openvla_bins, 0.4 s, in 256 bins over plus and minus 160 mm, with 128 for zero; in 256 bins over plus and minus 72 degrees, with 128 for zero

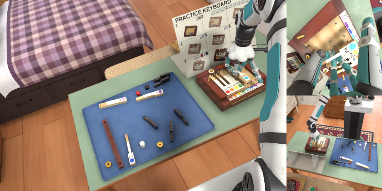R 412 -108 961, 16 66 74, -90 40 -16, 7, tips 0 -13 147, 102 -33 138, 6 9 148, -7 9 146, -97 -32 142. Base. Camera 826, -13 -63 -77

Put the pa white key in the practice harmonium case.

128 132 130 137 128 126 0 128 128 128 128 128 128 128 128 128 128 128 128 128 128 128 128 128 128
